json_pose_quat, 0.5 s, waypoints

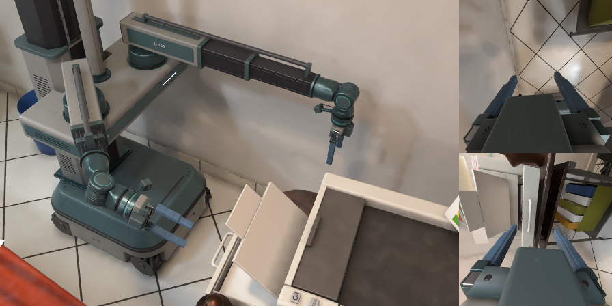R 610 -456 813, 95 11 -28, -27 -3 -96, 80. L 793 170 641, 0 0 -100, 0 -100 0, 80. Camera 1057 -1055 1825, -34 63 -70, 88 48 0
{"right": {"position": [0.610, -0.456, 0.813], "rotation": [0.448, -0.596, 0.532, -0.401], "gripper": 0.080}, "left": {"position": [0.793, 0.170, 0.641], "rotation": [0.001, -1.000, 0.000, 0.001], "gripper": 0.080}}

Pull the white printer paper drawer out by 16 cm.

{"done": true}
